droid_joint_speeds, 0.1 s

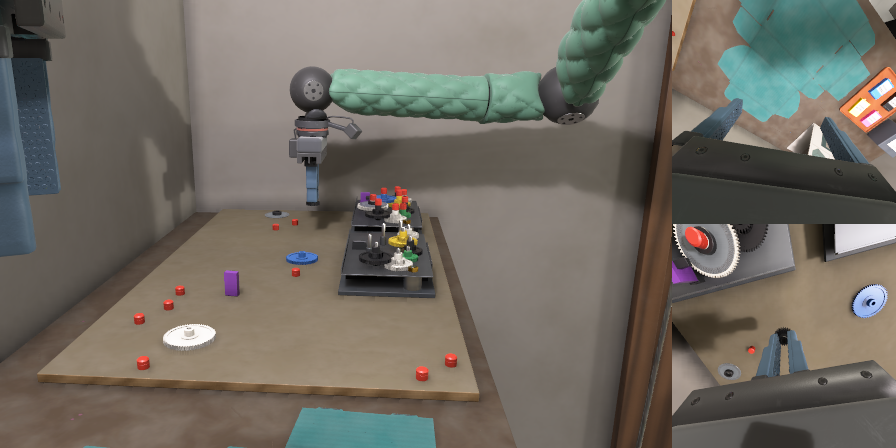R joints -41 46 44 107 58 -93 10, 337 -814 899, 1 -1 -100, 42 91 0, 12. L joints 79 28 -85 102 80 -92 74, 739 -12 1094, 0 0 -100, 0 100 0, 110. Torso joints 836. Base. Camera 693 297 1153, -33 -91 -26, -94 34 0

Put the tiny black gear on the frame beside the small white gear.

[-0.29, -0.27, 0.08, 0.51, -0.06, -0.02, 0.19, 1.00, 0.00, -0.01, 0.00, -0.01, 0.00, 0.00, 0.00, 0.00, 0.001, 0.000, 0.000, 0.00]
